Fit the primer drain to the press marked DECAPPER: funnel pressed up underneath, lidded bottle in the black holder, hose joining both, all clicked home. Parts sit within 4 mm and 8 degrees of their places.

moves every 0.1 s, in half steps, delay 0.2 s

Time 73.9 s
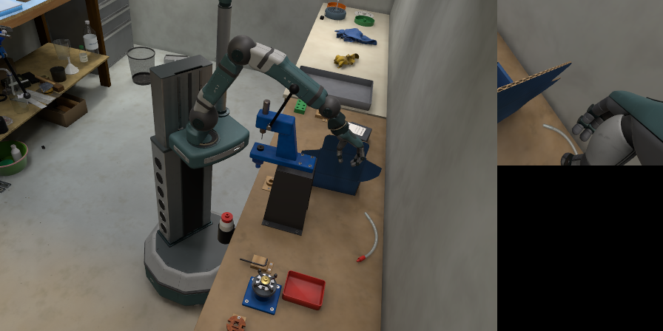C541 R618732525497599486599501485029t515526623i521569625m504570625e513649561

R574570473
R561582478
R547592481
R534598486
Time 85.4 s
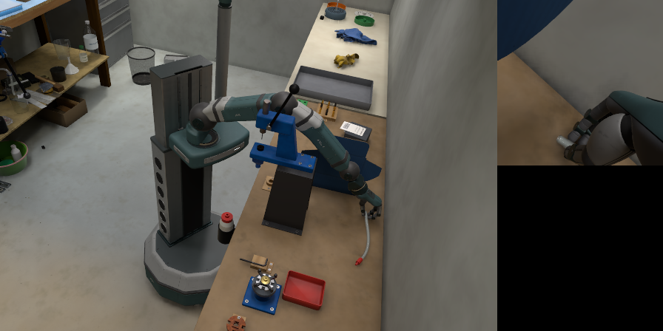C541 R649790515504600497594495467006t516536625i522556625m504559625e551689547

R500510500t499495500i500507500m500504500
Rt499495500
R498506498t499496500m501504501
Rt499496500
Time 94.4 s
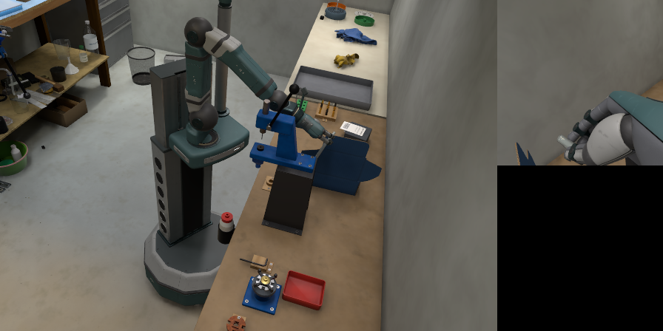C541 R596711535577558528535500406006t514536625i522555626m504558626e473641576

B460500502
B449500503
R498498500 B443500504
B442500504
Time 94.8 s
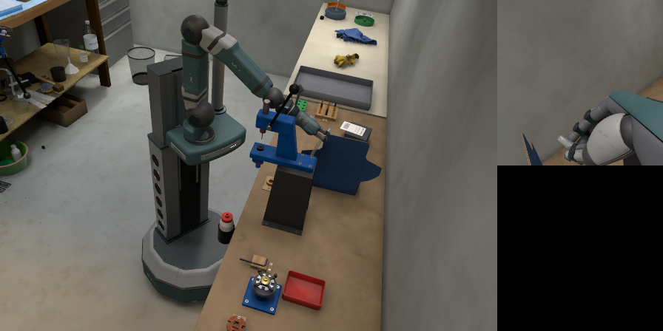C541 R591711543576558529535500406006t514536625i522555626m504558626e467641583

B447500504
B457500503
B470500502
B486500501
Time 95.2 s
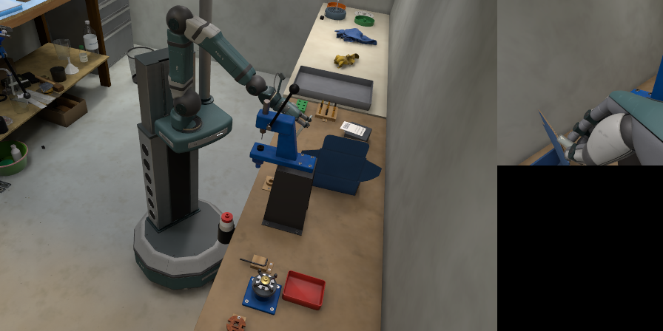C541 R576711562576558529536500407006t514536625i522555626m504558626e453641601

B497500502
B501500506
B500500511
B499500516
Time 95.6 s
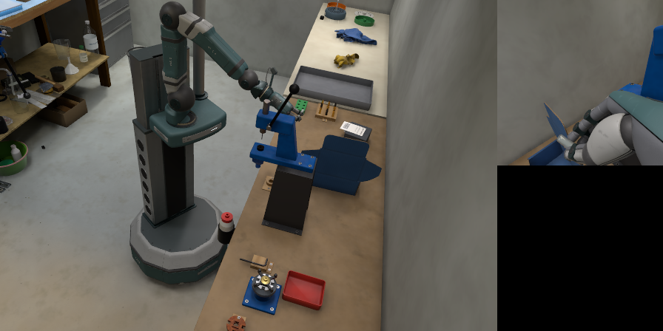C541 R571711569576558530536500407006t514536625i522555626m504558626e448641607

B498500521
R500500500 B497500526
B497500531
B497500535
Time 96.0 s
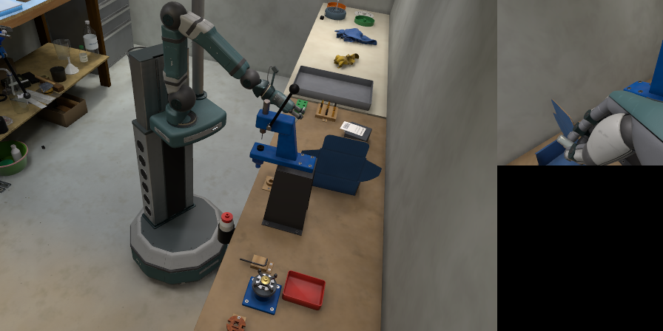C541 R573711575575558533540500409006t514536625i522555626m504558626e448641608

B497500539
B496500543
R500500502 B495500548
B495500552
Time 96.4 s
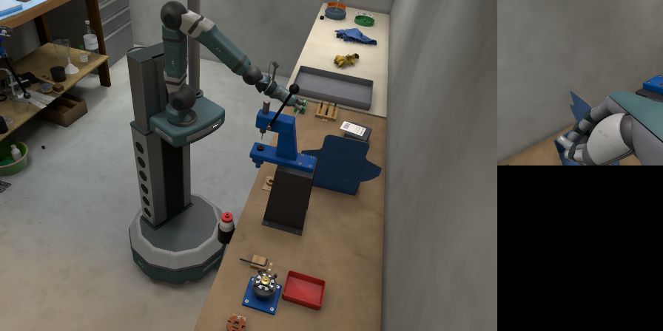C541 R576711589571558540549500413006t514536625i522555626m504558626e448641609

B495500557
B495500560
R500500500500500500500 B494500564
B494499567
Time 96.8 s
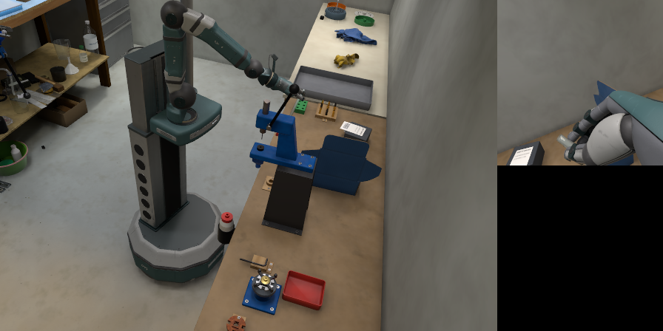C541 R577711610564558550562500421006t514536625i522555626m504558626e448641611

B494499571
B493499573
B493499575
R498498500 B493499578
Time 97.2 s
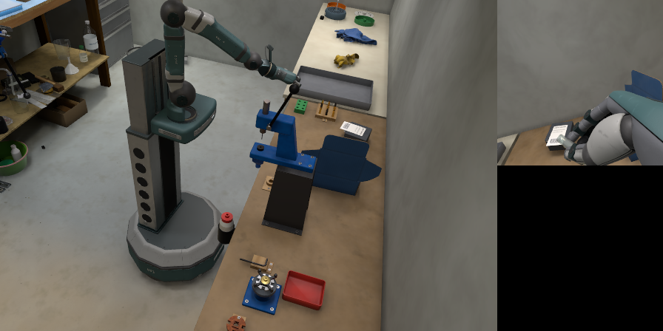C541 R574711638553558562576500435006t514536625i522555626m504558626e447641614

B493499581
B492499583
R498500500 B492499585
B492499586
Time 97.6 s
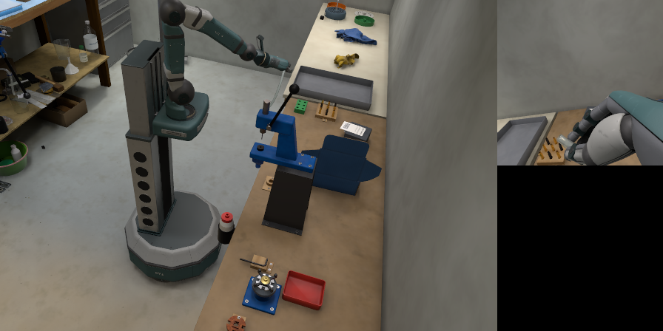C541 R564711669538558572589500454006t514536625i522555626m504558626e445641617

B492499588
B492499588
B492499590
B492499590
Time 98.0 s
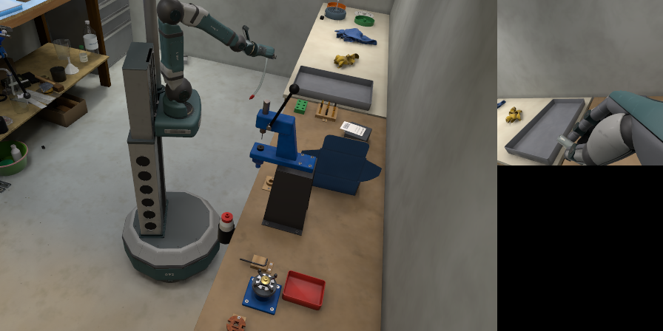C541 R544711700519558580597500477006t514536625i522555626m504558626e442641619

B492499590
B492499590
B492499590
B492499590
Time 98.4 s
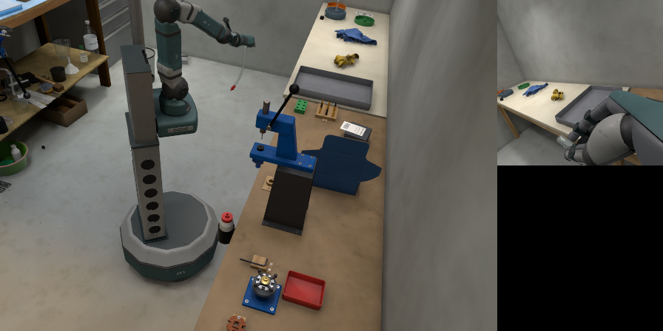C541 R517711725497558582600500503006t514536625i522555626m504558626e439641621

B492499589
B493499588
B493499586
B493499585
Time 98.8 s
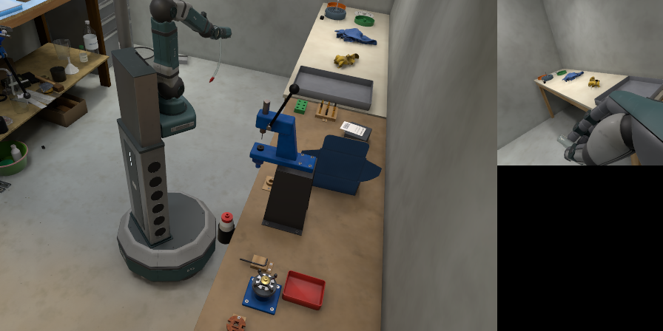C541 R483711743476558578596500529006t514536625i522555626m504558626e436641622

B492499584
B493499581
B493499579
B493499576
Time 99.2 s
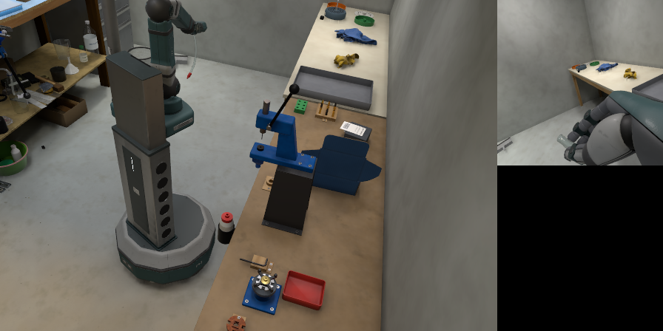C541 R448711751457558570585500552006t514536625i522555626m504558626e432641622

B493499574
B494499571
B495499568
B495499564
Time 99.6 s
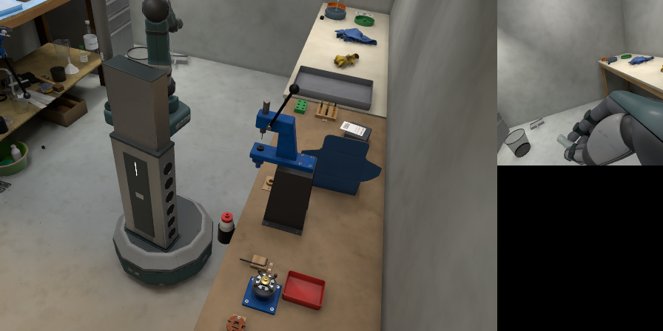C541 R416711750443558558571500570006t514536625i522555626m504558626e429641621

B495499561
B495499557
B495499553
B496499549
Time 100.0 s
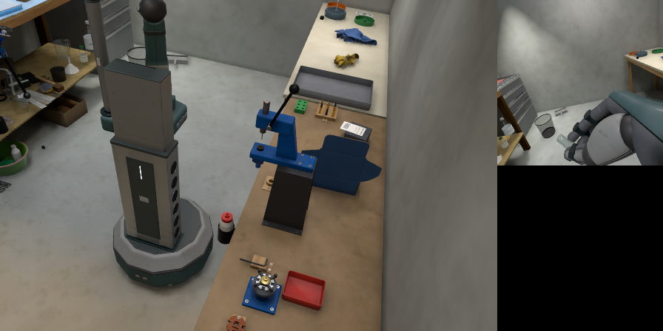C541 R389711745433558547557500582006t514536625i522555626m504558626e427641620

B496499545
R500500502 B497499541
B497499536
B497499532
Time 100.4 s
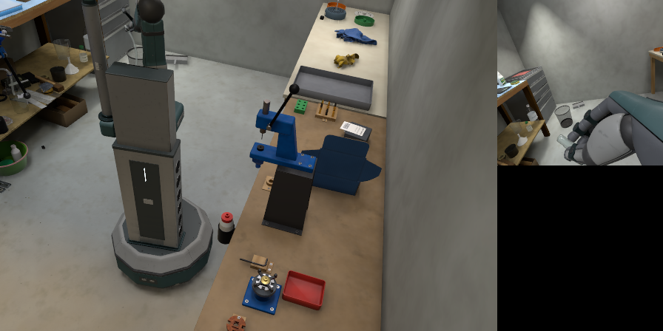C541 R370711737427558536544500590006t514536625i522555626m504558626e425641619

R502500500 B498499527
B498499522
B499499518
R500500502 B499499513
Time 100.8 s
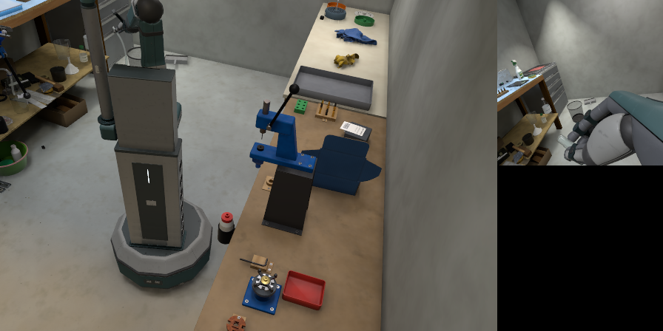C541 R358711730424558529536500593006t514536625i522555626m504558626e424641618

B500499507
hold
B497499500
B491499497
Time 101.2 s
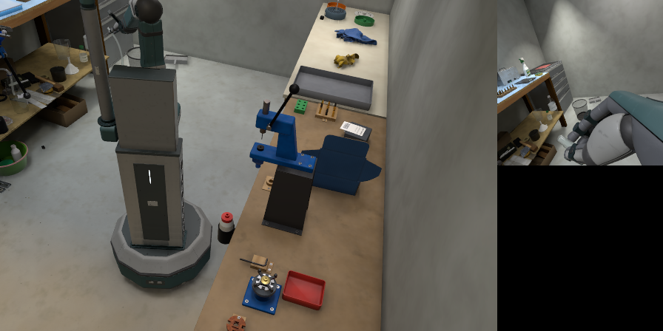C541 R353711727423558526532500595006t514536625i522555626m504558626e423641618

B484499492
R501498496 B478499485
B473500479
B467500474
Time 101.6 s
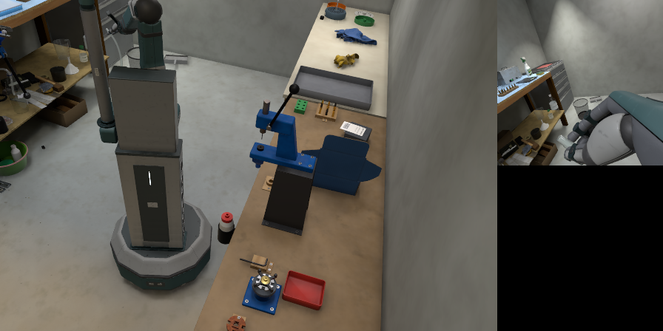C541 R353711724423558526531500595006t514536625i522555626m504558626e423641615

R502498500 B461501471
B455501469
B450502467
B446503466
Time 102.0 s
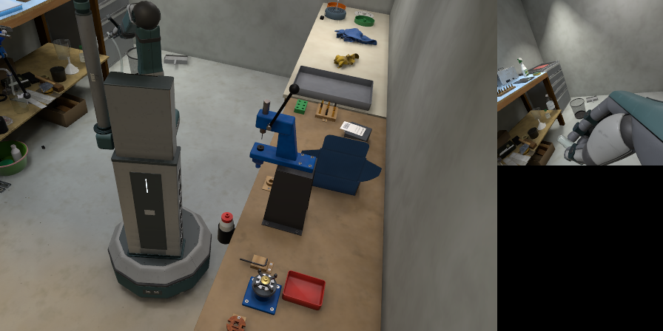C541 R357711713424558529535500594006t514536625i522555626m504558626e424641601

B442503465
B438503466
B434504466
B431504465
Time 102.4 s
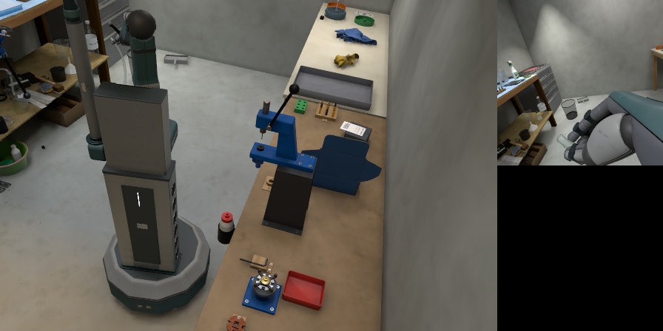C541 R365711695426558535542500591006t514536625i522555626m504558626e423641579

B428504466
B426504467
B424504466
B424504467
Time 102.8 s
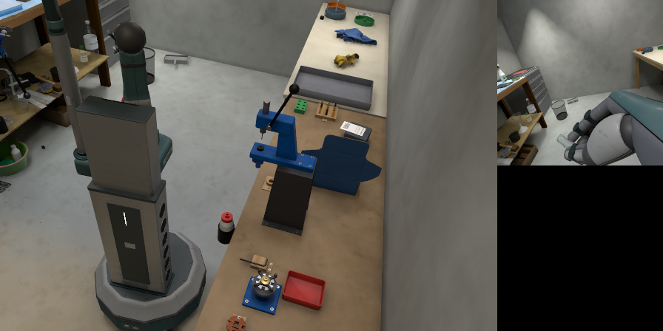C541 R373711672430558542551500586006t514536625i522555626m504558626e419641550

B424504468
B423504469
B423504470
B424504470
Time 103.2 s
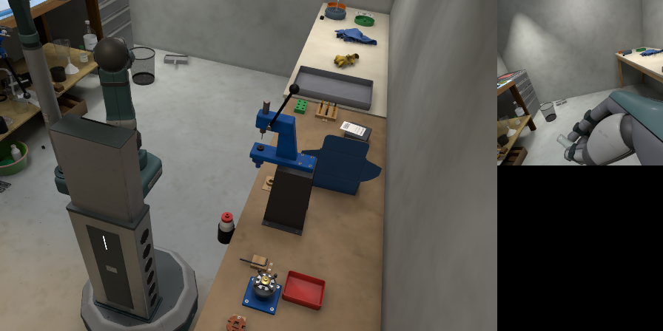C541 R379711645435558549560500580006t514536625i522555626m504558626e412641519

B426503470
B428503471
B431503472
B434503473
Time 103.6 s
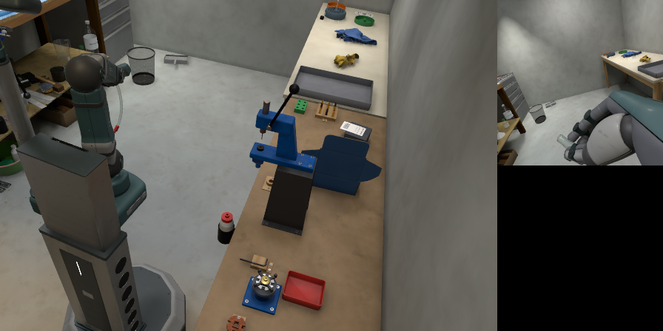C541 R381711617440558555567500574006t514536625i522555626m504558626e401641489

B437502475
B440502477
B445502479
B450502481
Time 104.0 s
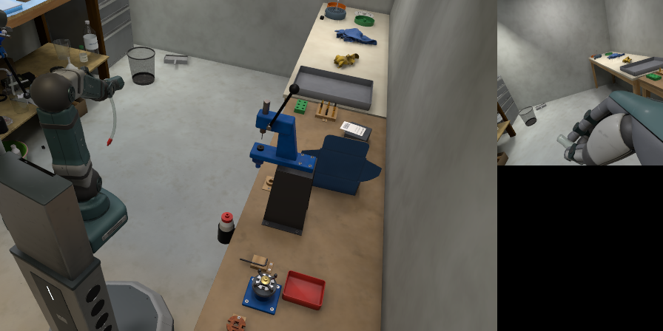C541 R380711592445558560574500568006t514536625i522555626m504558626e389641463

B454501484
R498500500 B460501487
B465501489
B471501491
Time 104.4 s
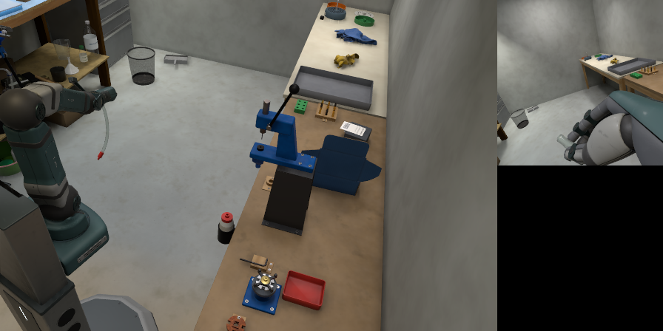C541 R379711573449558564578500562006t514536625i522555626m504558626e379641444

B477500495
B483500497
B489500498
hold
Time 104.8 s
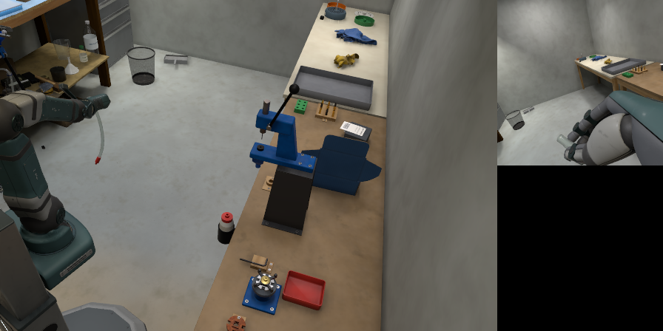C541 R376711562451558566580500560006t514536625i522555626m504558626e372641433

hold
hold
hold
hold
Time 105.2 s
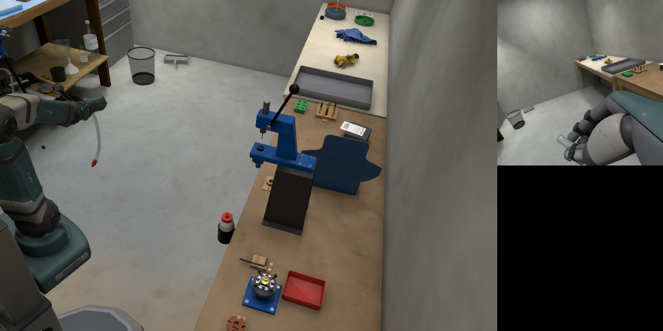C541 R374711560451558566580500560006t514536625i522555626m504558626e370641430

hold
hold
hold
hold
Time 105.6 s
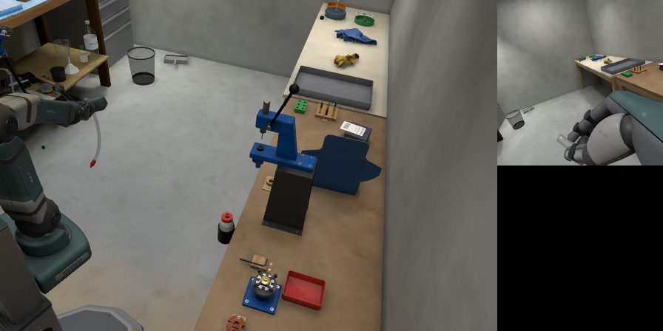C541 R375711560452558566580500559006t514536625i522555626m504558626e370641430

hold
hold
R525508494502508502500
R553516488505516505500
R580524482508522506500
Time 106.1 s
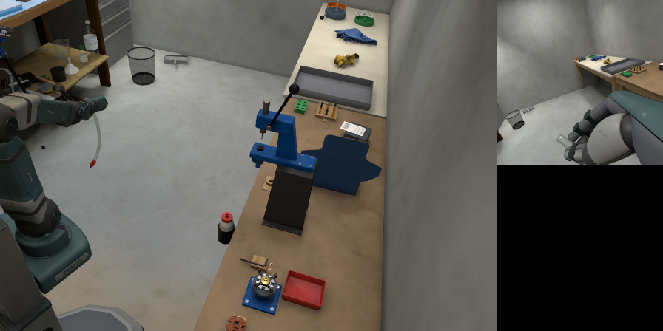C541 R375711560452558566580500559006t514536625i522555626m504558626e370641430

R597530478508528506500
R607534475510530506500
R611534475510532506500
R611534473512532506500
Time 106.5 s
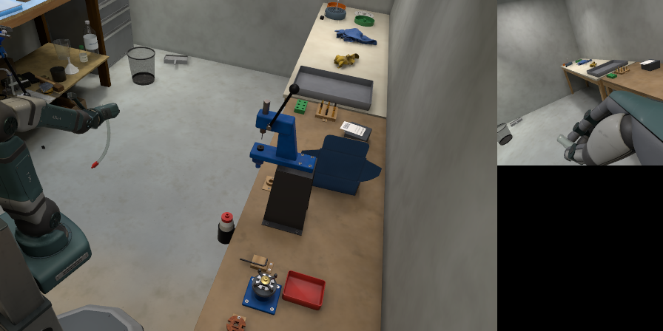C541 R390715557460553575588501547006t514536625i522555626m504558626e370640432

R613534472512532506500
R613536472512530506500
R613536472512530506500
R613536472513530503500
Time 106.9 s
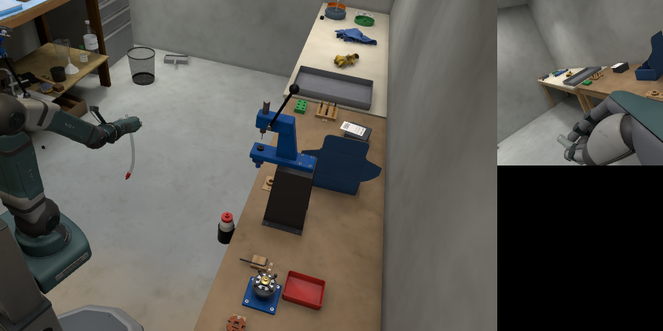C541 R412722553475544586596502527006t514536625i522555626m504558626e372640440

R615534472513528503500
R612534470513528503500
R612536468513528503500
R612536468513526501500
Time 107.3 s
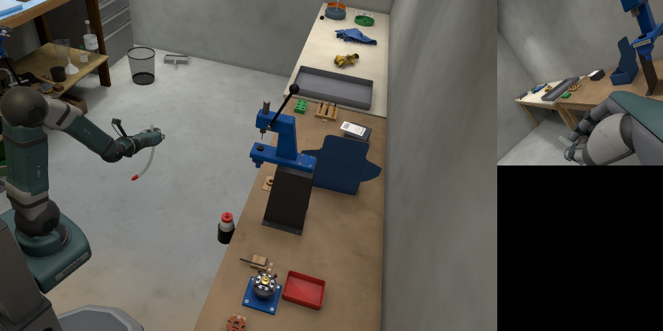C541 R435729548491536593600504508006t514536625i522555626m504558626e381642451

R612536470515526501500
R612536470515524501500
R612536468515524501500
R612536468515522501500
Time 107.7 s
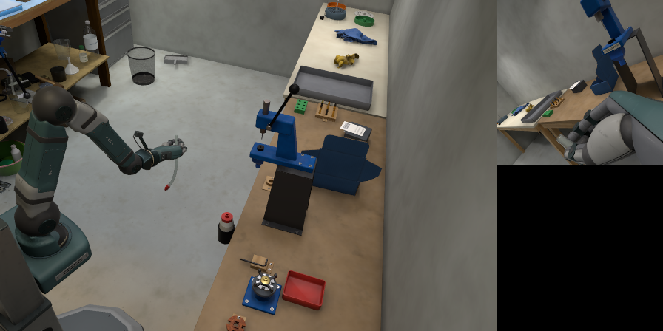C541 R457736543508527596599506490006t514536625i522555626m504558626e394647461

R610536469515522501500
R610536469514520499500
R609536467514520499500
R612536468512518499500
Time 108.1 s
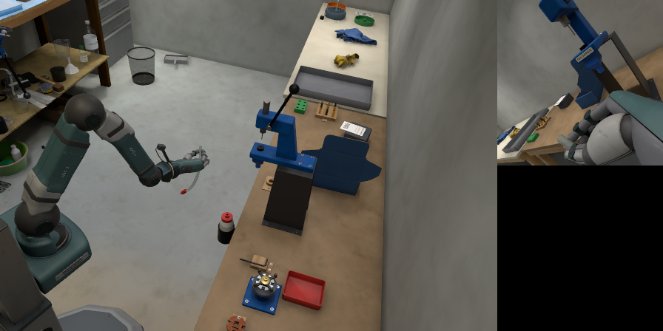C541 R480743537522517596597508476006t514536625i522555626m504558626e409656468

R612532468512518499500
R610526469512516497500
R603518468508514498500
R584508473504512499500
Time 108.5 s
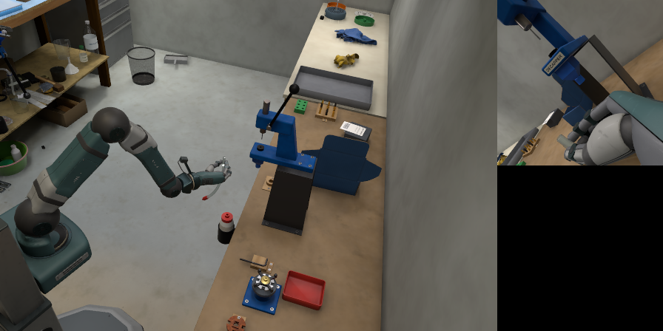C541 R503750531534508594593510465006t514536625i522555626m504558626e424668470

R563498477502508500500
R534496488
R513498493500502500500
hold
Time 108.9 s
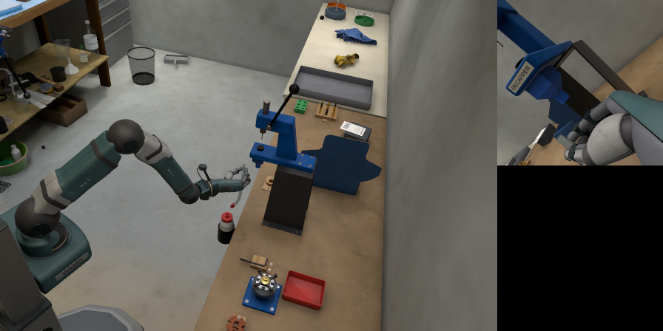C541 R520752527542504591590511458006t514536625i522555626m504558626e431675469

hold
hold
hold
hold
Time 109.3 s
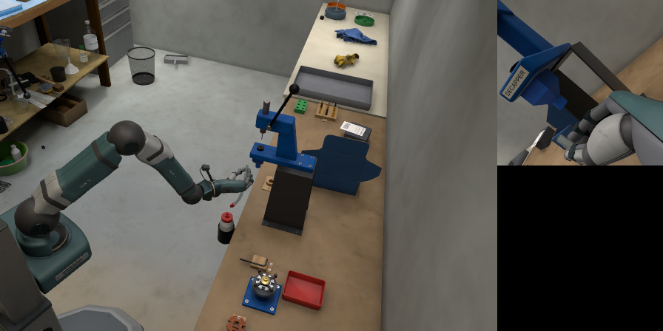C541 R522752526542504590590511457006t514536625i522555626m504558626e432675469

R498500500
hold
hold
hold
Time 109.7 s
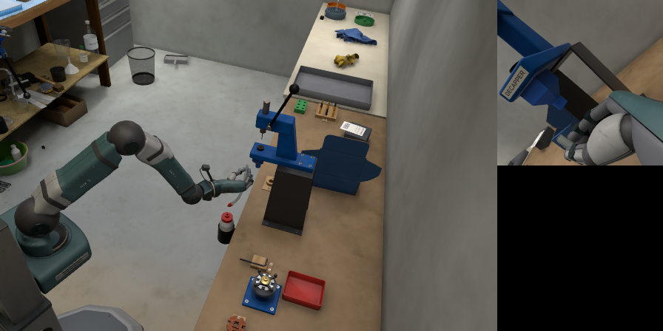C541 R522752526542504590590511457006t514536625i522555626m504558626e432675469

hold
hold
R513496493500502500500
R527494484500504500500
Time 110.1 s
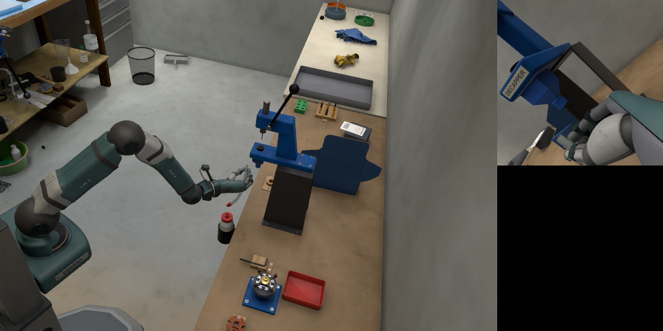C541 R522752526542504590590511457006t514536625i522555626m504558626e432675469

R534494478500506500500
R534494478500506500500
R530494479500506500500
R525494482
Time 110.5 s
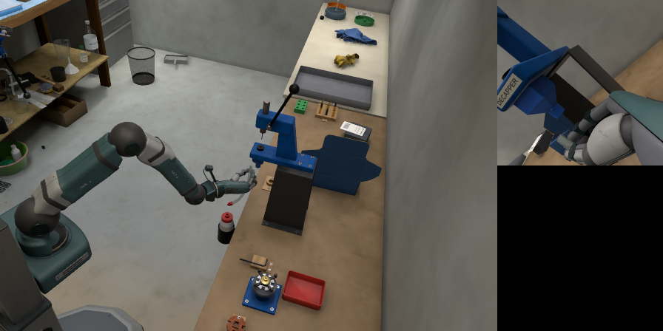C541 R526751523545504589589511455006t514536625i522555626m504558626e433676467

R516496488
R507498494500502500500
hold
hold
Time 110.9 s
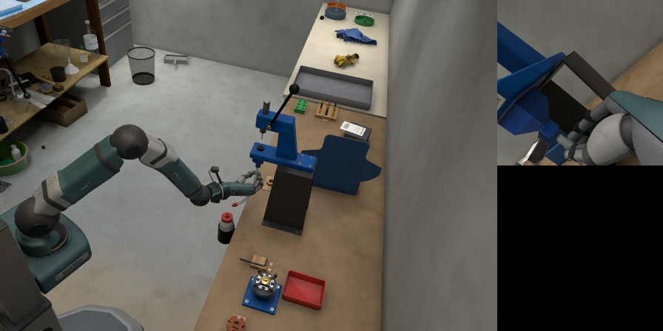C541 R531750520547504588587511453006t514536625i522555626m504558626e434677466

hold
R500492500502500498500
R500484500
R500480500502500498500
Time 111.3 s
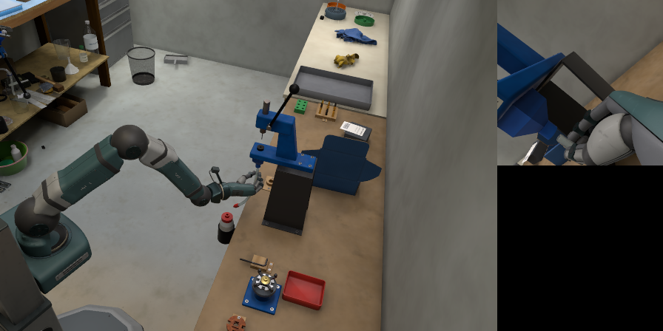C541 R532750520547504588587511453006t514536625i522555626m504558626e434677466

R500482500
R500490500
hold
hold
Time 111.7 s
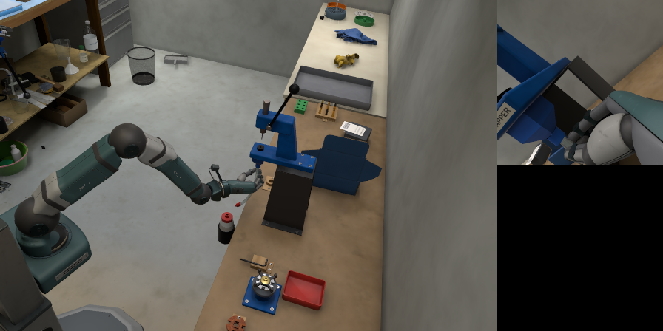C541 R532746520547502588587510453006t514536625i522555626m504558626e433675465

hold
R500492500502500502500t503526490i498485494
R500484500503500505500
R500480500503500505500
R500480500503500505500
